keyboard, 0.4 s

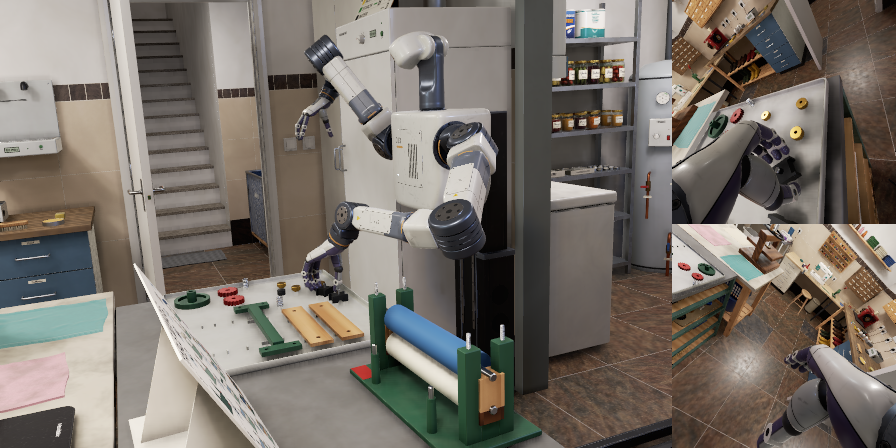R -82 121 2204, 0 100 0, -93 0 -36, 96, tips 15 -12 123, 21 106 124, 4 106 125, -13 107 122, -28 104 102. L -53 475 1505, 0 100 0, 83 0 -56, 41, tips 15 -19 125, 21 -75 126, 4 -75 125, -13 -76 122, -27 -78 109. Base. Camera 501, -1 20 98, 100 6 0

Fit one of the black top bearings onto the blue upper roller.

L> x11 thumb 0 -5 0 index 0 6 0 middle 0 5 0 ring 0 5 0 little -1 3 0
